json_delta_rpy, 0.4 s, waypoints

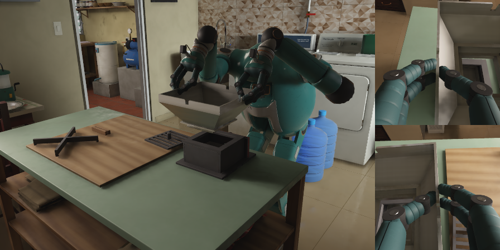R 725 24 240, 70 2 -71, 3 -100 1, 0, tips 0 -7 144, 12 7 145, -12 8 146. L 671 247 235, 71 1 -70, 2 -100 1, 0, tips 0 7 145, 12 -7 146, -12 -7 146. Base. Camera 1502 743 489, -71 -62 -33, -65 76 -3

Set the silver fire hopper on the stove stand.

{"right": {"position": {"x": -10.0, "y": 15.3, "z": -27.4}, "rotation": {"roll": 0.0, "pitch": 0.0, "yaw": 0.5}, "thumb": {"thumb_x": 0.0, "thumb_y": 27.2, "thumb_z": -17.2}, "index": {"index_x": 0.0, "index_y": -22.6, "index_z": -12.0}, "middle": {"middle_x": 0.0, "middle_y": -23.8, "middle_z": -13.0}}, "left": {"position": {"x": -11.3, "y": 15.1, "z": -27.3}, "rotation": {"roll": 0.1, "pitch": 0.2, "yaw": -0.1}, "thumb": {"thumb_x": 0.0, "thumb_y": -28.1, "thumb_z": -18.1}, "index": {"index_x": 0.0, "index_y": 23.0, "index_z": -12.4}, "middle": {"middle_x": 0.0, "middle_y": 24.7, "middle_z": -13.4}}, "base": {"forward": 0.1, "left": -0.1, "turn_left": 0.0}}
